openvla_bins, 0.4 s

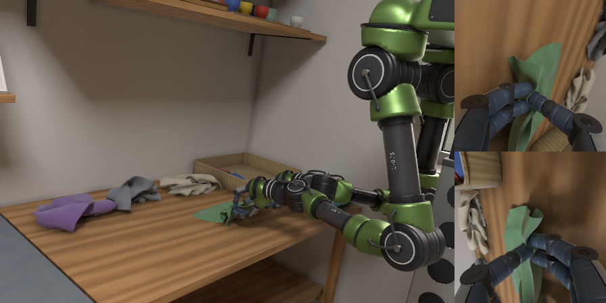R 128 168 1411, -60 52 60, 47 84 -25, 0, tips 0 -5 143, 12 7 145, -12 7 145. L 29 182 1302, -60 52 61, -52 -83 20, 0, tips 0 6 142, 12 -7 144, -12 -7 144. Base. Camera 533, 13 -96 -23

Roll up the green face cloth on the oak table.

125 111 129 129 130 129 0 128 128 128 128 128 128 128 128 128 125 111 129 127 128 129 0 128 128 128 128 128 128 128 128 128 128 128 128
